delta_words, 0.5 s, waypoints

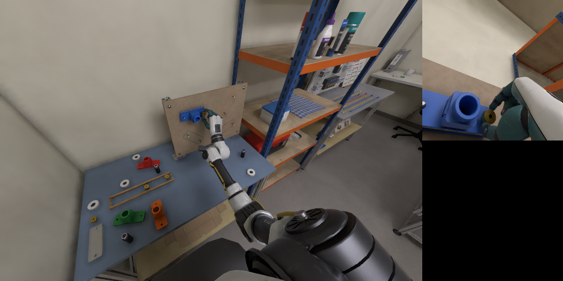R -35 399 646, -49 0 87, 27 -95 15, 13, tips 16 28 124, 15 67 125, 7 45 70, -10 42 62, -22 41 56. Base. Head -30 42. Camera 1544, 0 67 74, 100 0 0

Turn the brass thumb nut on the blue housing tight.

R near 1 tipaway 0 open 3t500498500i500502500m499499502r500500501l500500501 B500500500
